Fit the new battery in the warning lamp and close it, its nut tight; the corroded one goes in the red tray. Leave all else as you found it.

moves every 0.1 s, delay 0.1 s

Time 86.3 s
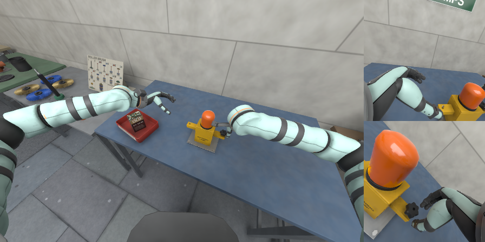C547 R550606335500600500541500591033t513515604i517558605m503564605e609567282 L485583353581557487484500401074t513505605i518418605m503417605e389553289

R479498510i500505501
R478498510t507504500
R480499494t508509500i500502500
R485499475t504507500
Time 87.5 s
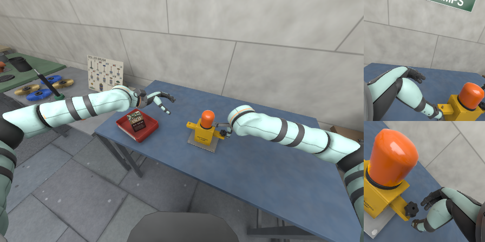C547 R550606335499600500541500591034t513515604i517562605m503562604e609568282 L485583353581557487484500401074t513505605i518418605m503417605e388553289

R478499510i500502500
R479498510t506504500i500501500
R481498493t508509500
R485499474t504507500
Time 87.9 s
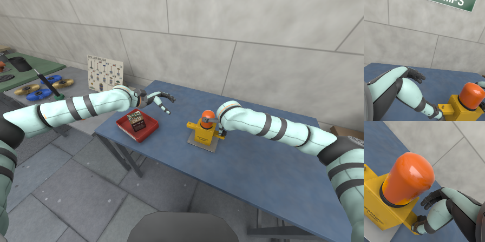C547 R542606338500600500541500591038t512512604i518563605m503563605e602569288 L485583353581557487484500401074t513505605i518418605m503417605e389553289

R501498476t501502500
R517498486t499500500
R522499486m499492498
R522499486t499499500m499490498
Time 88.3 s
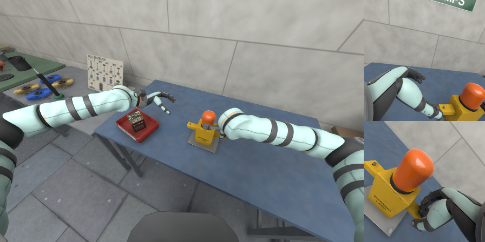C547 R544606330500600501541499591041t514516604i519569606m504570606e605568285 L485583352581557487484500401074t513505605i518418605m503417605e389553288

R520499503i498491499m500492498
R515499523i498490499m500498500
R500500522i500497500m500501501
R484499512m500502501
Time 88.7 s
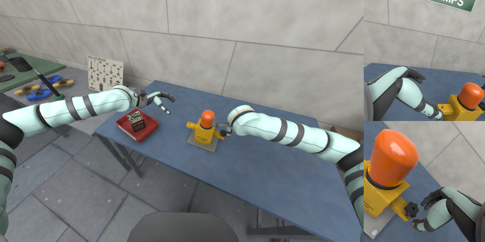C547 R550606336499600500541500591034t513515604i517562605m503562605e609568282 L485583353581557487484500401074t513505605i518418605m503417605e388553289

R478498510i500501500
R478498510i500501500m500501500
R480499493t507509500
R485499474t504508500
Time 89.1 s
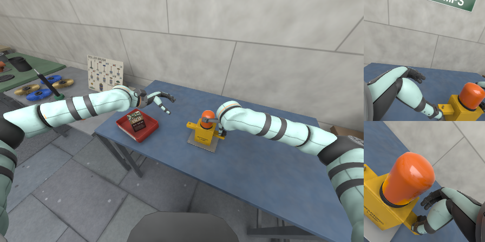C547 R542607339500600500541500591038t512512604i518563605m503563605e602569288 L485583353581557487484500401074t513505605i518418605m503417605e389553289

R501498476t501502500e506502495
R517498486t499500500
R523499486m499492499
R522499485t499499500m499490498
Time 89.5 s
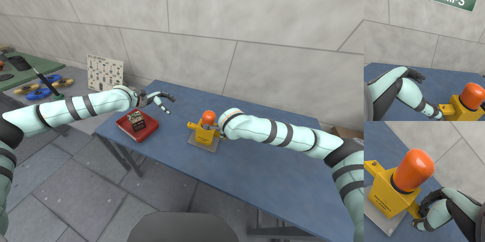C547 R544606330500600501541499591041t513516604i519569605m504570606e604569285 L485583352581557487484500401074t513505605i518418605m503417605e389553288

R520499503i498491500m500492498
R515499523i499490500m500499500
R499498522i500496500
R484499512i501500500m500502501
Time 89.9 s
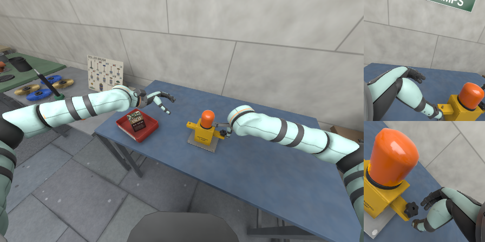C547 R550607335500600500541500591034t513515604i517562605m503562605e609568282 L485583353581557487484500401074t513505605i518418605m503417605e388553289

R479499510i500502500
R479498510t507504500m500501500
R480498493t508509500
R484499474t505509500
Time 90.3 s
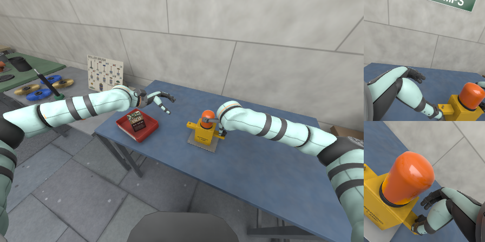C547 R542606338500600500541500591039t512512604i518564605m503564605e602569288 L485583353581557487484500401074t513505605i518418605m503417605e389553289

R500498477t501502500
R517498486t499499500
R523499486m499493499
R523499485m498489498
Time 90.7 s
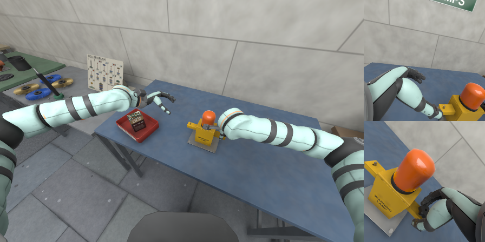C547 R543606330500600501540499591041t514516604i519568606m504571606e605568285 L485583352581557487484500401074t513505605i518418605m503417605e389553287

R522499502i497492499m499489498
R517499522i498489499m500497499e501506496
R501499522i500496499m500501500
R484499512i500500501m500503501
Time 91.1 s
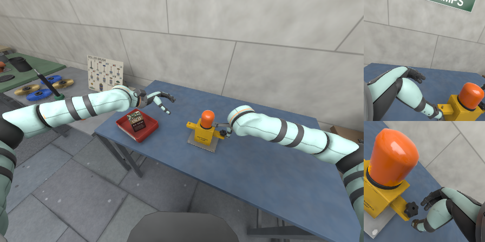C547 R550607335500600500541500591034t513515604i517563605m503561604e609569282 L485583353581557487484500401074t513505605i518418605m503417605e388553289

R478499511i500501501
R480499511t505504500
R492500497t510509501
R505501482500497500500t507511500
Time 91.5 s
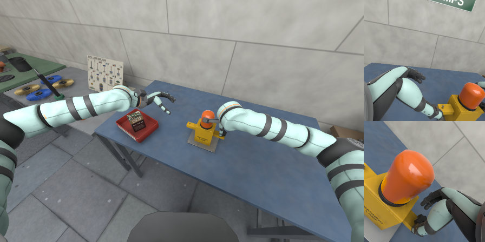C547 R543607339500600500541500591041t511510604i518563606m503564605e602570287 L485583353581557487484500401074t513505605i518418605m503417605e389553289

R508501483500481500500t504507500
R504499492500465500500t500501500
R501498497500457500500t498498500
R500498500500455500500
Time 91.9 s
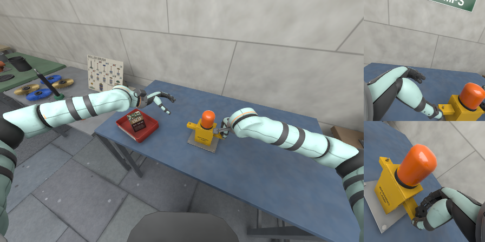C547 R545608333500600499505501600033t515517604i517563606m503564605e610571280 L485583353581557487484500401074t513505605i518418605m503417605e389553289

R500499501500455501500
R500498500500459501500
R500497500501475501500
R500498500501491501500
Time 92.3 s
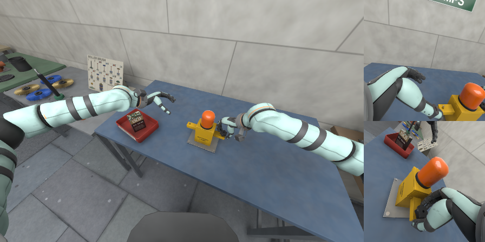C547 R545608334500600500446500584035t513516604i517563606m503564605e617569272 L485583353581557487484500401074t513505605i518418605m503417605e389553288

hold
hold
Rt500503500i500496500m500497500
Rt500505500i500494500m500495500
Ri500493500m500495500
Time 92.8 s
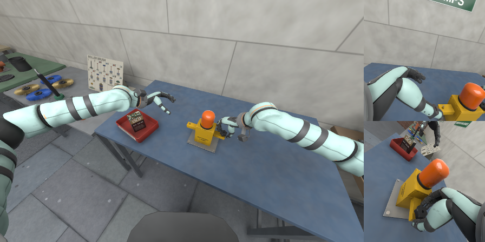C547 R545608334500600500443500582034t513516604i517562606m503563605e618569271 L485583353581557487484500401074t513505605i518418605m503417605e389553289

Rt499504500i500493500m500495500
Rt499499500i500498499m500495500
Rm500494500
Rt500506499i500493498m500498499
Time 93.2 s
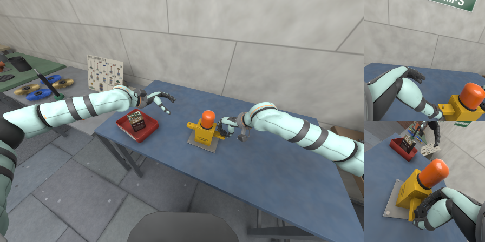C547 R545608334500600500443500582026t513518605i518558606m503557606e618569271 L485583353581557487484500401074t513505605i518418605m503417605e389553288

Rt501517496i500486497m501495498
Rt502526492i499480494m501492496
Rt503528490i499478493m501491496
R500498498500504500500t503528490i499478492m500490496
R500499498499523500500
R500499498499543500500
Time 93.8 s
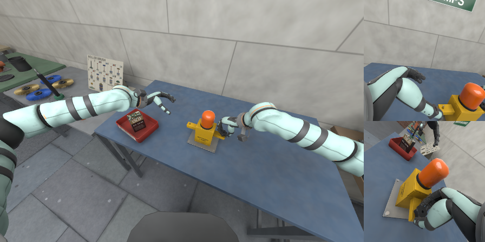C547 R545608334500600500445500583022t512521604i519556606m504555605e618569271 L485583353581557487484500401074t513505605i518418605m503417605e389553288

R500499498500552499500t506527490
R500499498500554499500
R500499498500555500500t511526490
R500498498501551499500
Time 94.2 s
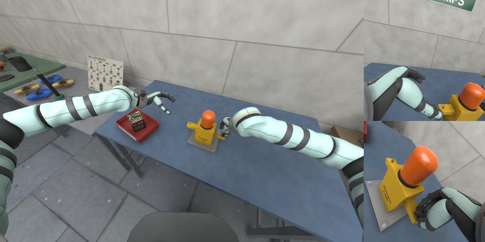C547 R545608334500600499514501599021t507522604i521556606m503556605e610570280 L485583353581557487484500401074t513505605i518418605m503417605e389553288

R500498498501531498500
R501498498501511499500t514526490i496478491
R502498498500503500500
hold
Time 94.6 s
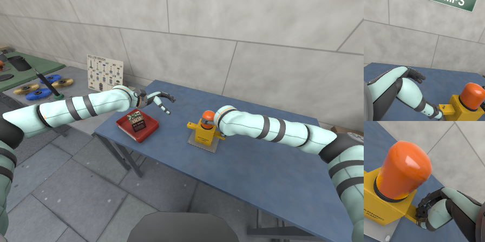C547 R545608334500600501558500581020t507522604i522554606m503557606e602567288 L485583352581557487484500401074t513505605i518418605m503417605e389553288

Rt511520494i494483494m500491497
Rt503507499i497495499m500497499
R501498498t499500500i499500500m500501500
R501498498t500499500i500501500m500502500
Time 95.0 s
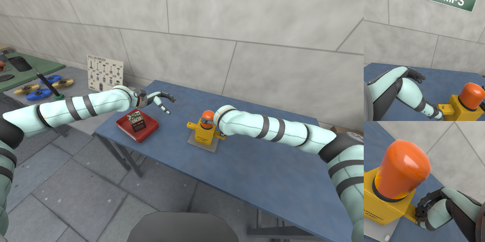C547 R545608334500600500558500581021t507522604i523554606m503557606e601567289 L485583353581557487484500401074t513505605i518418605m503417605e389553288

Rt500499500i500502500m500502500
Rt501498500m500502500
Rt502495500i500506499m500505500
Rt504490500i499513499m500510500
